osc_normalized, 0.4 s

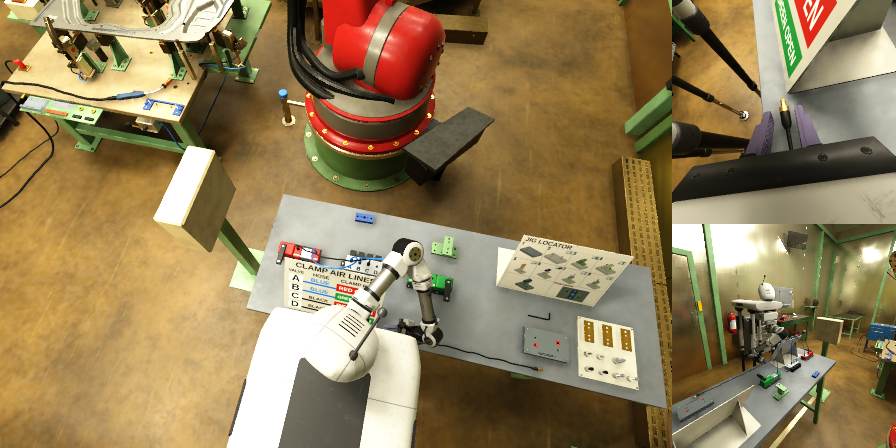R 317 -173 28, 0 72 -70, 100 0 0, 30. Base. Camera 104 -23 1615, 38 10 -92, 21 -98 -2

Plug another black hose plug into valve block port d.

[-0.001, 0.020, -0.061, 0.000, 0.000, 0.000, 0.45, 0.000, 0.000, 0.000]
